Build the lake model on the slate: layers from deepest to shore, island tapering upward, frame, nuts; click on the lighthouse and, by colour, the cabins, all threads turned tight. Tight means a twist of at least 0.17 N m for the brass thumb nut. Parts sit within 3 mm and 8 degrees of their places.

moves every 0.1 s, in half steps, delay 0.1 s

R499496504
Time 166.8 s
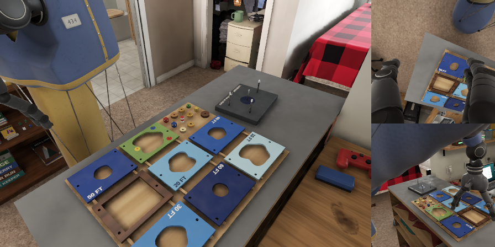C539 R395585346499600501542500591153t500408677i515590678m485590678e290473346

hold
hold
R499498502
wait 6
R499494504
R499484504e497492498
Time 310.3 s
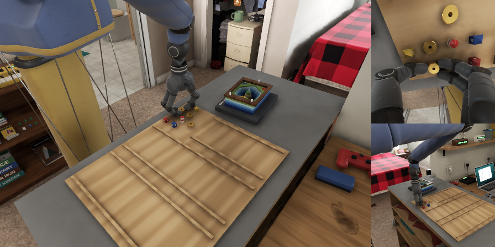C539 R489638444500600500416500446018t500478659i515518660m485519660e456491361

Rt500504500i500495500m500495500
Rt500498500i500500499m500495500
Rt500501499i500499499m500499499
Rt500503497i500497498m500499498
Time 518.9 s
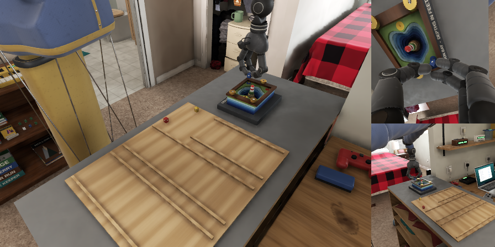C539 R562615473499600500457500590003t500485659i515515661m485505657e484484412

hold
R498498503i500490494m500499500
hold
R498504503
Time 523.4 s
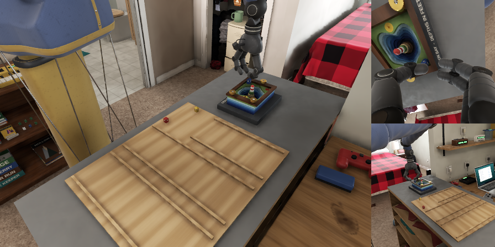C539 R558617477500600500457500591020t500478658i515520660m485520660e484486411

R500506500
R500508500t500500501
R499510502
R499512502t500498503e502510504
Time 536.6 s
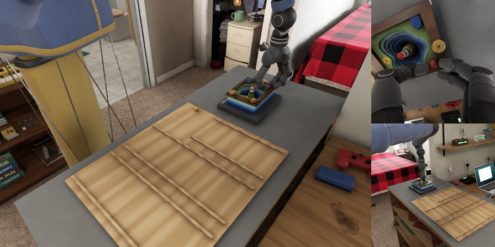C539 R578621457500600500590500543020t500478659i515521660m485520660e485497412

R497472501
R498474503
R498486503
hold
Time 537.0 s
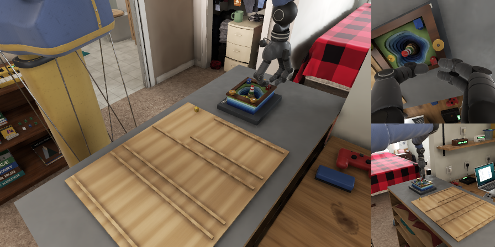C539 R577616457500600500590500543019t500478659i515520660m485520660e484493411

hold
hold
R503496509
R510496514
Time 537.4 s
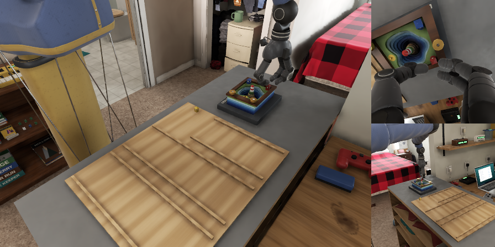C539 R578616457500600500591500543019t500478659i515520660m485520660e485493412

R516498520
R519500522500500500500
R513504516
R506508509
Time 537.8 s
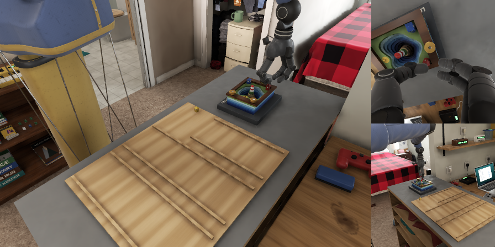C539 R581616461500600500590500543019t500478659i515520660m485520660e486495417

R499508502
R496508502
R494506501
R494508501
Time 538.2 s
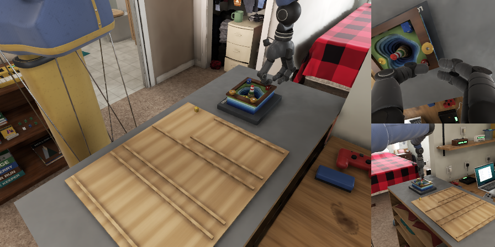C539 R582618461500600500590500543018t500479658i515520660m485520660e487496418

R497510501
R497512501
R496516502
R496516502t500497504
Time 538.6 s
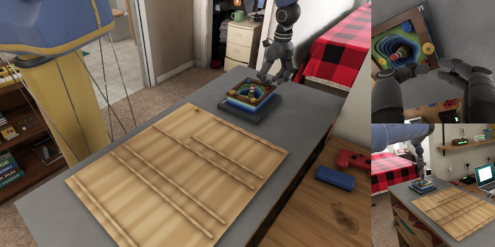C539 R581618461500600500591500543017t500481656i515520660m485520660e487497418

Rt500496505
Rt500495506
Rt500494507
hold
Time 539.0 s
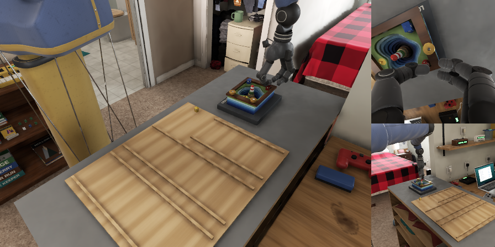C539 R581619460499600500591501542016t500481655i515520660m485520660e487497419

R498512503t500493508
R498500503t500492508
R496484502501498498500t500492508
R484468499501486498500e493472481
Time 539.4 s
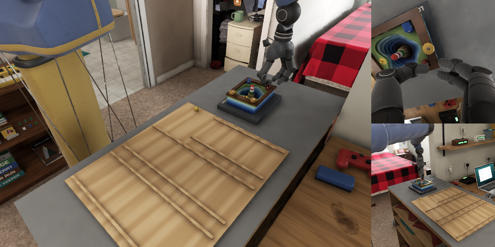C539 R581617461499600500590501543020t500477661i515520660m485520660e487496418

R471456497501472498500e487456465
R456464495501454498500t500502497e485454461
R442482493500440500500t500505496
R439496491500434500500t500504496
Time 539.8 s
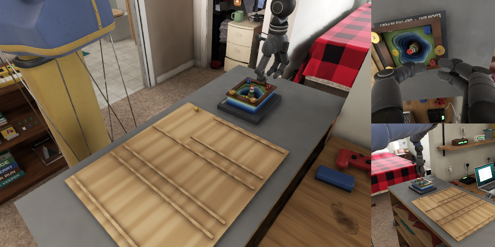C539 R574611459501600500576500565023t500475662i515520660m485520660e484487411

R442498490500434500500
R441500492499434502500
R441498492499434502500t500501499e483464475
R441498492501436503500e482464476
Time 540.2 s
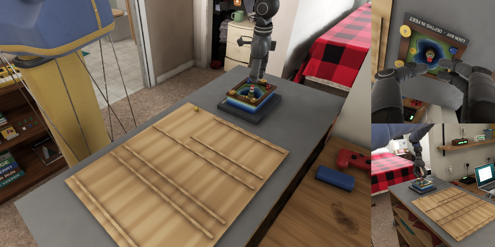C539 R561611457501600500534500594019t500478659i515520660m485520660e479479401

R441496492502434501500e482466476
R441498492500434500500e483466479
R440496489500434500500e483466482
R441498492499434502500e484470485
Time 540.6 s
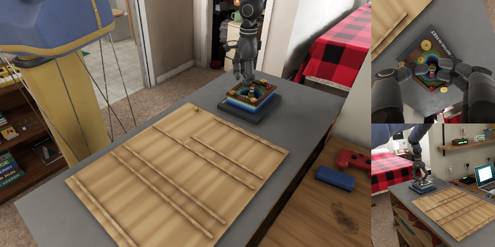C539 R548611454501600500484500599019t500479658i515520660m485520660e474469395

R441498492499434502500e483468486
R441498492500436500500e481484474
R441498492500436500500e481500464
R441498492499434502500e481492471
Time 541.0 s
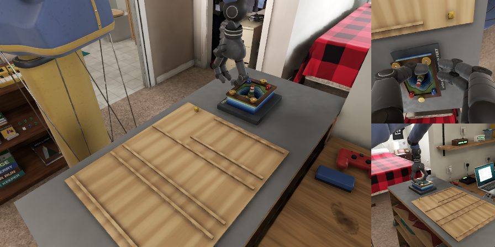C539 R535611452501600500438500578019t500479658i515520660m485520660e470462391

R441498492499434502500e481494471
R441496492500434500500e479504462
R441498492500434500500e479494470
R441498492499434502500e482482483
